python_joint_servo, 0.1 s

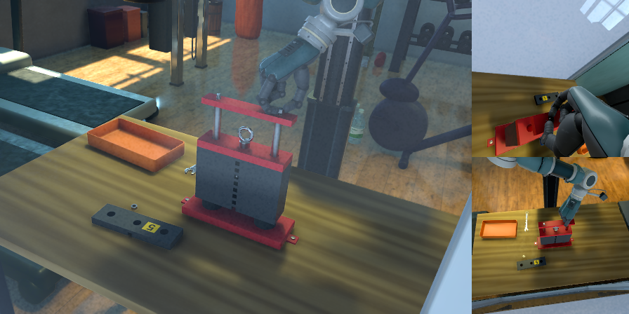R joints 100 10 -119 109 -113 90 -37, 477 14 1077, 0 0 -100, 75 -66 0, 2, tips 18 34 106, 19 58 108, 7 45 63, -10 43 56, -22 42 51. Torso joints 874. Base. Camera 1184 241 1395, -80 -35 -49, -44 90 7
arm.servo_j([1.753, 0.180, -2.076, 1.903, -1.969, 1.576, -0.638])
arm.gripper.move(0.002)
arm.move_thumb(0.018, 0.034, 0.106)
arm.move_index(0.019, 0.058, 0.108)
arm.move_middle(0.007, 0.045, 0.063)
arm.move_ring(-0.010, 0.043, 0.056)
arm.move_little(-0.022, 0.042, 0.051)
torso.move(0.874)
base.move(0.000, 0.000, 0.000)

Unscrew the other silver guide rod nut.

arm.servo_j([1.799, 0.297, -2.148, 2.051, -2.223, 1.337, -0.961])
arm.gripper.move(0.000)
arm.move_thumb(0.019, 0.041, 0.103)
arm.move_index(0.020, 0.050, 0.104)
arm.move_ring(-0.011, 0.042, 0.056)
arm.move_little(-0.021, 0.041, 0.051)
